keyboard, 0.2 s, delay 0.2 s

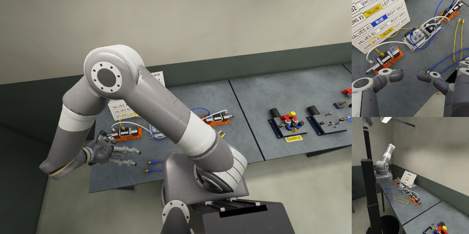R -289 720 223, 34 81 48, 83 -2 -55, 28, tips 0 -27 158, 30 117 164, 0 24 160, -30 125 157. Base. Head -7 62. Camera 981, 0 88 47, 100 0 0

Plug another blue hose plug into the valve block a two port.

> d30 f31 s23 k8 e3 j7 x1
